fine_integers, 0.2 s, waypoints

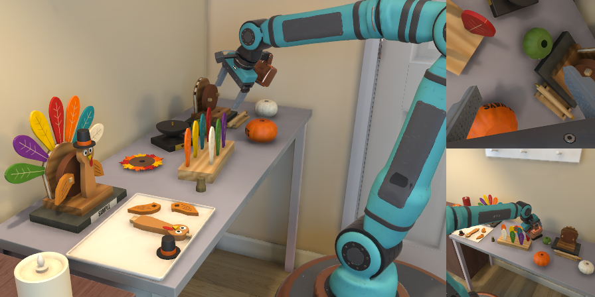R 532 -216 171, 45 -22 -86, 70 -51 50, 93. Base. Camera 109 1137 556, 28 -88 -37, -95 -31 2
53228,-21611,17143,23765,12444,4304,9263,0,0,0

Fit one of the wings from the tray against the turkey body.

52280,-14359,17294,21370,15483,2392,9263,3,20,-1
